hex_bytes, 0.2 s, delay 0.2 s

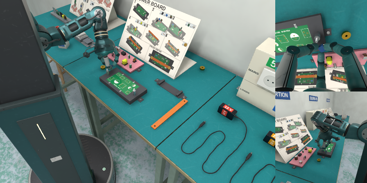R -144 689 871, 15 99 5, -5 -5 100, 16, tips 0 -16 151, 14 8 152, -14 8 151. Base. Camera 754, -1 71 71, 100 2 0

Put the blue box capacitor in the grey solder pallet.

7EF7FD75B741688A08FDA800800800800800800800800800800800800
